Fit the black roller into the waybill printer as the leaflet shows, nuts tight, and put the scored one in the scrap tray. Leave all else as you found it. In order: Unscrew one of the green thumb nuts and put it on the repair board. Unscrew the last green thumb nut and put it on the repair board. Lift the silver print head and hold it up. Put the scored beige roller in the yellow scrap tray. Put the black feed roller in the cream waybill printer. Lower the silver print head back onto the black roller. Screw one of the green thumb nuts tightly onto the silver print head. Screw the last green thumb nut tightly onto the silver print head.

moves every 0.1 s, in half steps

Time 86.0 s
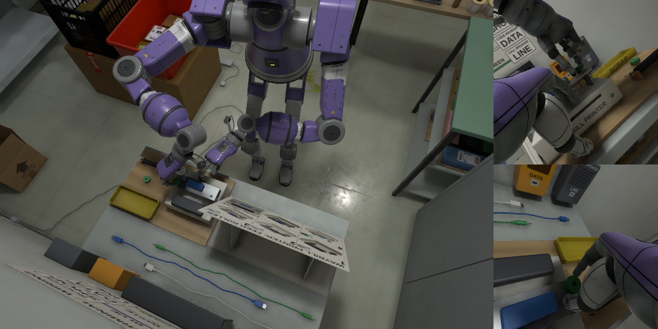C563 R422744358500600500407500463019t515523624i515571626m506543574r490540566e396685423 L448758372464585462559552562060t515491624i524415626m506415625r490460566e556736399

R498502499500498500500t500504500i500494500
R498500499500496500500
R500500498500494500500t500504500i500494500
R500500498500486500500t500504500i500494499
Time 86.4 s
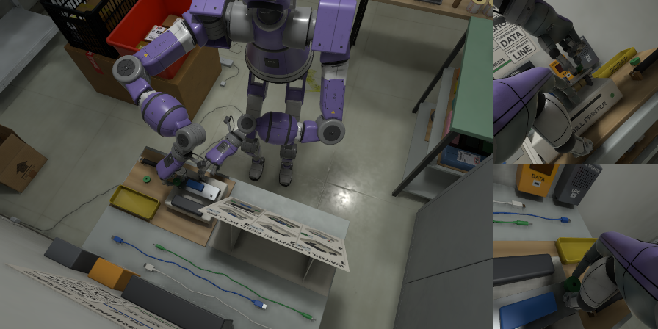C563 R422744357500600500408500461014t515526624i515566626m506543574r490540566e396685424 L448758372464585462559552562060t515491624i524415626m506415625r490460566e556736399

R500502500500470500500t500502500i500495499
R500502500502438500500t501506498i501492497m500500498r500500498e470484546
R500502500502408500500t500510497i502488496m500500497r500500497
R500500500500394498500m500500497
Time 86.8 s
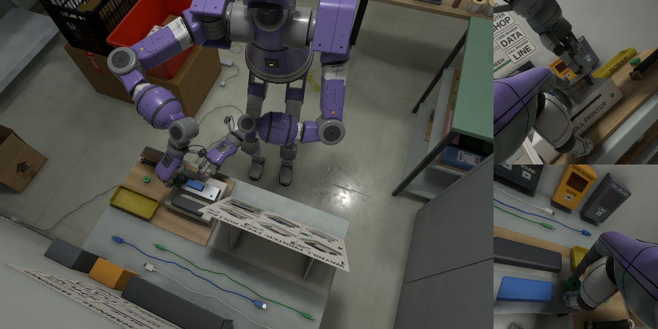C563 R422744357499600501433500426012t516527624i515564625m506543573r490540564e390683433 L448758372464585462559552562060t515491624i524415626m506415625r490460566e556736399

R500500500500392498500t500510498m500500497r500500497e467480578 Lm499510499
R498500500500396498500t499510498i502489497m500500497r500500497
R499500502500410498500m500500497e486476538
R499500502500416498500m500500497r500500497
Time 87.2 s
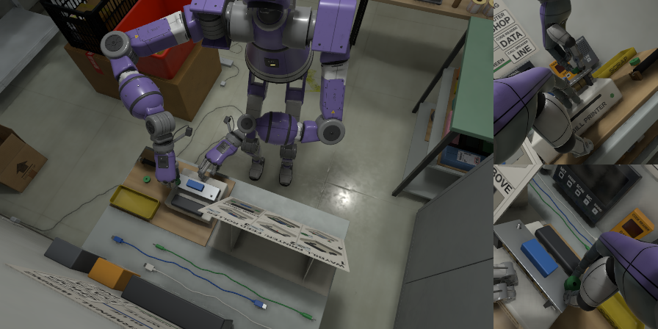C563 R422744358499600501502501400011t516528624i515565625m506544569r490540561e385678445 L448758372464585463559552561060t515491624i524415626m506416625r490460566e556736399

R498500500500424498500
R498502499500428498500m500500497r500501497
R498502499500428500500
R498500499500426500500i501488497m500500497r500501498
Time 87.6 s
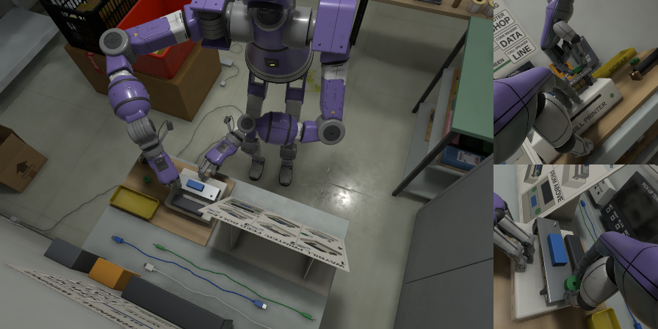C563 R422744358499600500554501416011t516528624i515565625m506544566r490541558e385677444 L448758372464585463559552561060t515491624i524415626m506416625r490460566e556736399

R498500499500422498500e513532466 Lm500510500
R498502499501414498500
R498502499502402500500m500501498r500501499
R498502499502390500500
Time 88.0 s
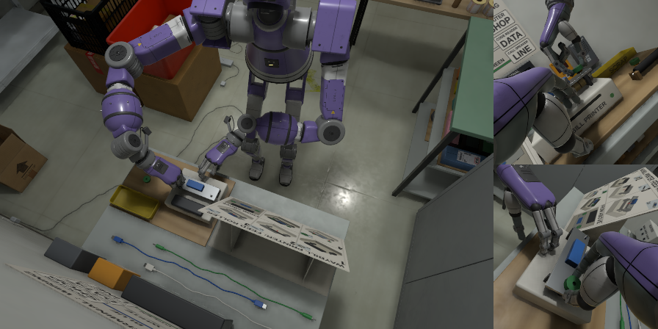C563 R422744358499600499594501466011t516529624i515565626m506544564r490542557e390684434 L448758372464585462559552561060t515491624i524415626m506415625r490460566e556736399

R500502498501390498500e559508402 Lm500510499
R500502498502390500500t497508498r500501499
R500502498500390502500e574492404
R500502500502412501500
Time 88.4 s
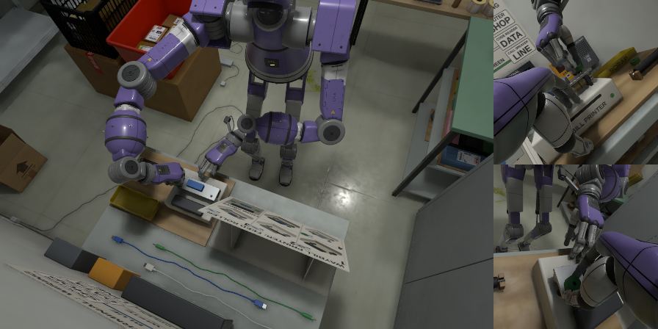C563 R422744358500600498589500546011t516529624i515565626m506545562r490543555e404684414 L448758372464585462559552562060t515491624i524415626m506415625r490460566e556736399

R500500498502458501500
hold
R500500498502498500500
hold
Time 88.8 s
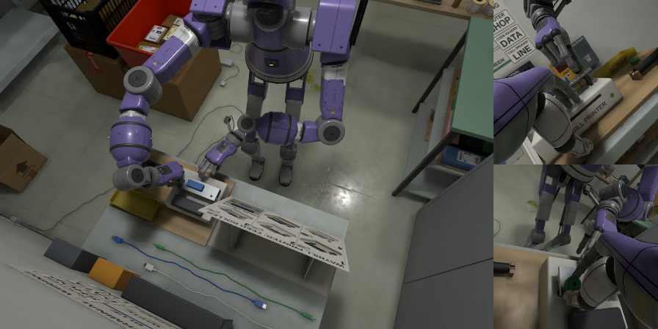C563 R422744358501600499579500562011t515529624i515565626m506545562r490543555e408684410 L448758372464585462559552562060t515491624i524415626m506415625r490460566e556736399

R500502498
R500502498500506500500t499504499i501494499
R500502498500514500500t499500500i500500501
R500502498500538500500t500499500i500501500
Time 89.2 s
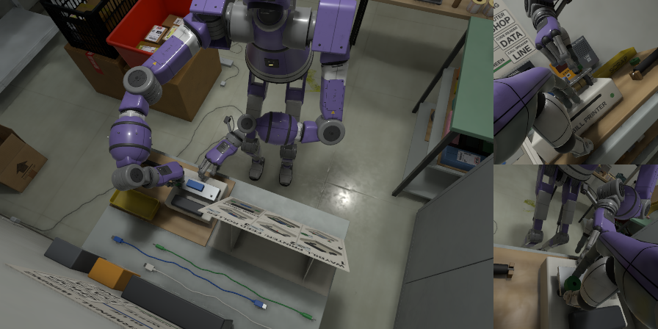C563 R422744358500600499582500558012t515528624i515566626m506545562r490543555e407684411 L448758372464585462559552562060t515491624i524415626m506415625r490460566e556736399

R500502498500570500500t500498500i500501500e451498553
R498502500500592500500t500498500i500501499
R498500500500600500500t500497500i500502499 Lm500510500
R500500500500600498500i500503499
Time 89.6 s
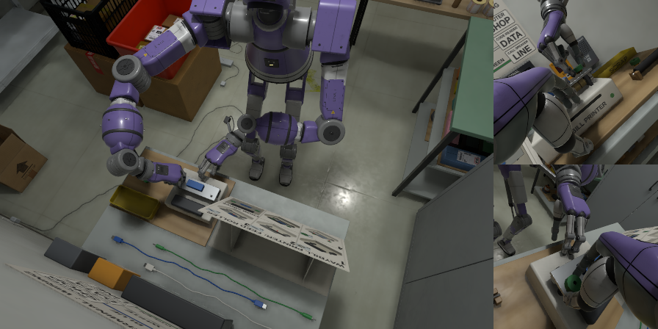C563 R422744357499600500600501501016t514526624i515568626m506545562r490543555e395684425 L448758372464585462559552562060t515491624i524415626m506416625r490460566e556736399

R500500500500602498500i500503500e451484590
R500500500500598498500m500499504r500499503
R500498500498594499500t501499500m500498507r500499505
R500500500498588499500i500499500m500499509r500499506
